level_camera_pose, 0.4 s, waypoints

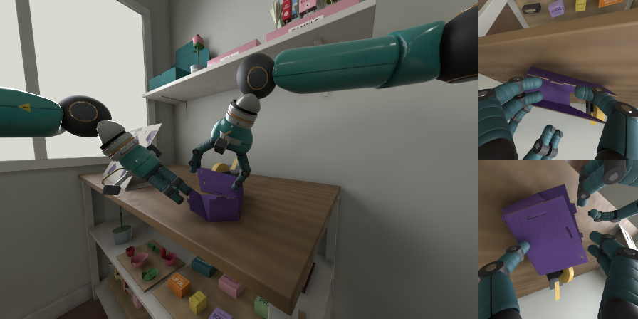R -56 78 391, -38 83 41, -90 -44 6, 94, tips 0 -55 146, 12 56 147, -12 56 147. L -139 124 374, 57 74 36, -60 8 80, 44, tips 0 31 129, 12 -30 131, -12 -30 131. Base. Camera 177, 0 10 100, 100 0 0
R486519348462583541410456506094t500500500i500500500m500500500 L465531344557574536440508580044t500500500i500500500m500500500 B500500500

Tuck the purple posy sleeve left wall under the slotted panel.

R486522348462583540411456506103t500491499 L470539332550578538430510571045t500500501i500500501
